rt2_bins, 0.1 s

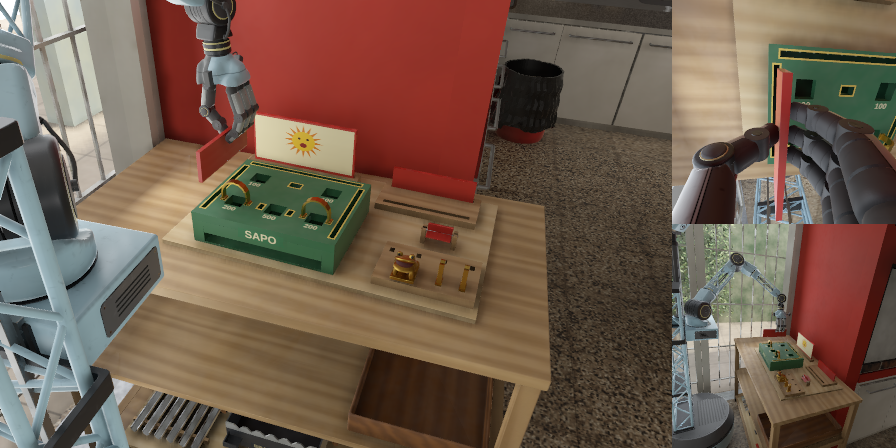R 712 4 226, -4 -12 -99, -8 -99 12, 4, tips 0 -16 175, 30 11 178, 0 11 177, -30 11 178. Camera -403 -508 777, 81 18 -56, 24 -97 4

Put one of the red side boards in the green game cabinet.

0 128 128 118 128 128 128 255 128 128 128 128 128 128 128 128 128 128 128 128
